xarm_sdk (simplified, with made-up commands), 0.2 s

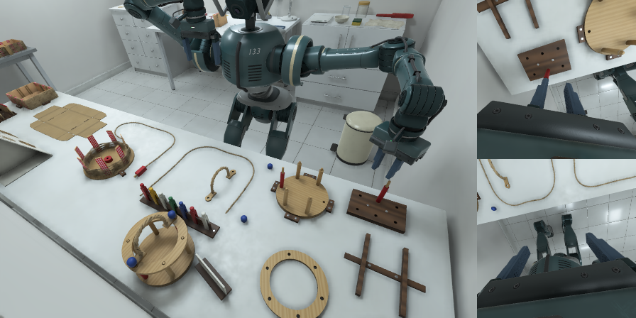R 281 -66 1105, 0 0 -100, 0 -100 0, 110. L 404 573 926, 0 -1 -100, -51 -86 1, 32. Base. Camera 955 458 1407, -61 -38 -69, -47 88 -7
right.set_servo_cartesian([280.8, -65.7, 1105.0, -179.8, 0.0, -0.1])
right.set_gripper_position(850)
left.set_servo_cartesian([404.2, 572.7, 925.8, 179.6, -0.5, -30.9])
left.set_gripper_position(245)
base.move(0.0, 0.0, 0.0)

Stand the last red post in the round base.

right.set_servo_cartesian([280.8, -65.8, 1105.0, -179.9, 0.0, -0.1])
left.set_servo_cartesian([403.1, 600.5, 886.8, 180.0, -0.3, -30.9])
base.move(-0.1, 0.0, 0.0)
